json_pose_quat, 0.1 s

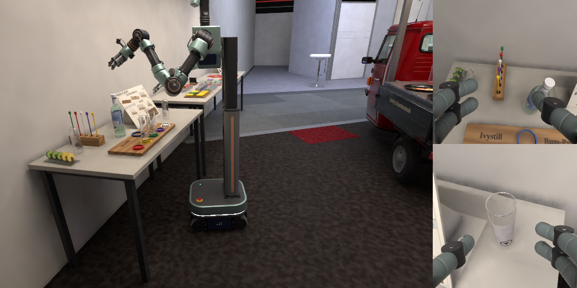R 527 -579 990, 76 9 -64, 11 -99 0, 66, tips 0 -42 145, 12 41 146, -12 41 147. L 580 261 1296, 75 -17 -64, -23 -97 0, 58, tips 0 38 145, 12 -37 146, -12 -37 146. Base. Camera 80 1846 1430, -4 -92 -38, -100 5 -2
{"right": {"position": [0.527, -0.579, 0.990], "rotation": [0.025, -0.905, -0.049, -0.422], "gripper": 0.066, "thumb": [0.000, -0.042, 0.145], "index": [0.012, 0.041, 0.146], "middle": [-0.012, 0.041, 0.147]}, "left": {"position": [0.580, 0.261, 1.296], "rotation": [0.048, 0.900, -0.104, 0.421], "gripper": 0.058, "thumb": [0.000, 0.038, 0.145], "index": [0.012, -0.037, 0.146], "middle": [-0.012, -0.037, 0.146]}, "base": [0.000, 0.000, 0.000]}

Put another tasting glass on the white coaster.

{"right": {"position": [0.536, -0.577, 0.983]}}
